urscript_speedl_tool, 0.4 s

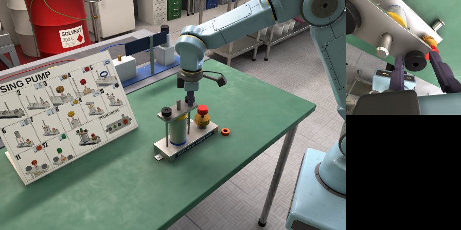R 58 513 767, 1 100 0, -2 0 100, 41. Base. Camera 693, 0 59 80, 100 0 0

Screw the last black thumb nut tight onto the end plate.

speedl(in_tool([-0.032, 0.013, 0.001, -0.01, 0.00, -2.00]), a=5)
rq_move(111)
set_base([0.000, 0.000, 0.000])
